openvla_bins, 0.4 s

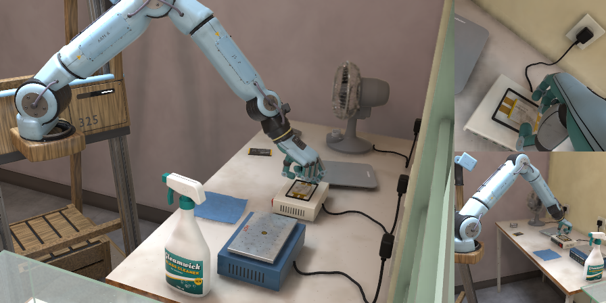R 203 83 1366, 0 90 44, 91 18 -37, 26, tips 17 19 107, 16 75 108, 6 44 74, -10 40 66, -22 39 59. Camera 692, 3 -91 -40

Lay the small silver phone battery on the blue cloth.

128 131 129 125 127 129 69 128 128 128 128 128 128 128 128 128 128 128 128 128 128 128
